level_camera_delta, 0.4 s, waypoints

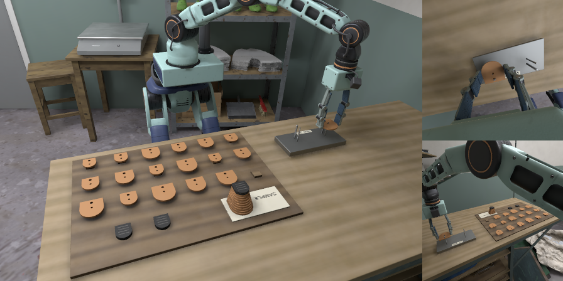R 404 502 877, 0 100 0, -94 0 -34, 59. Base. Camera 1407, 1 56 83, 100 -2 0

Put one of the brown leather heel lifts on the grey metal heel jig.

R500533500500500500492
